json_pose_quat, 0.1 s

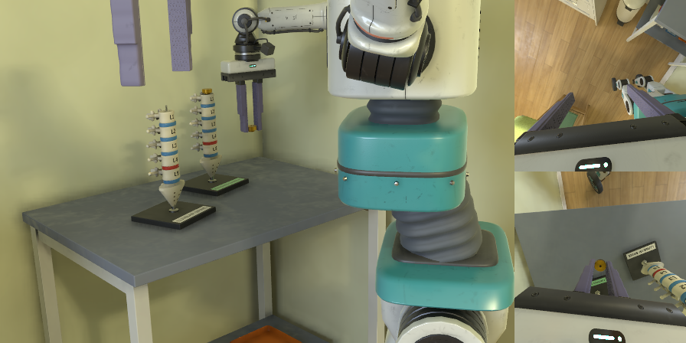R 446 -497 969, -1 0 -100, 73 69 -1, 27. L 293 369 1210, 0 0 -100, 0 -100 0, 128. Base. Camera -28 1084 1287, 27 -93 -26, -96 -27 -4
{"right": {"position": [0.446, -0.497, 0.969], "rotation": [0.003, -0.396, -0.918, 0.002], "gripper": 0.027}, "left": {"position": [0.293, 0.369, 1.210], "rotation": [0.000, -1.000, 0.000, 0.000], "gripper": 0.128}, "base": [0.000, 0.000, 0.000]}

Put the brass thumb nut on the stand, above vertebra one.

{"right": {"position": [0.485, -0.470, 1.003], "rotation": [0.000, -0.360, -0.933, -0.002], "gripper": 0.017}}
